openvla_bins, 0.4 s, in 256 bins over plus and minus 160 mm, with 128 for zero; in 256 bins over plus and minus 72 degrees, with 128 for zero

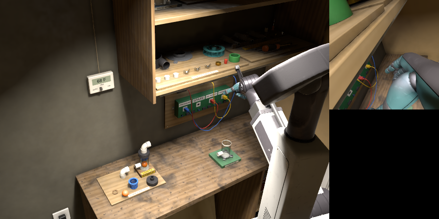R 321 -86 1516, -53 24 81, 80 -16 58, 52, tips 15 -1 122, 15 96 121, 6 36 87, -9 31 79, -18 32 71. Base. Camera 1160, 0 -85 -53

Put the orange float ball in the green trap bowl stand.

69 172 133 129 128 125 86 128 136 128 128 120 129 128 128 128 128 128 128 128 128 128 128 128 128
